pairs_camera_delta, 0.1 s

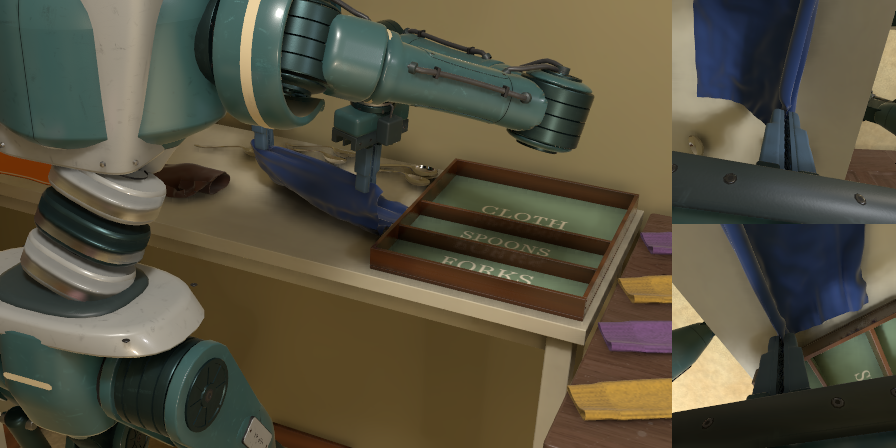R 43 -61 1475, -7 87 49, 69 -31 65, 3. L -111 -129 1563, 2 89 45, -59 37 -72, 3. Base. Camera 719, 1 -89 -46

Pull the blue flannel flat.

R: position x=+8 y=-32 z=+4 rotation rx=-0.4 ry=-3.8 rz=-2.9 grip=+1 | L: position x=-4 y=-25 z=-1 rotation rx=+0.0 ry=-1.3 rz=-0.1 grip=+1 | base forward=+0 left=+0 turn_left=+0.0
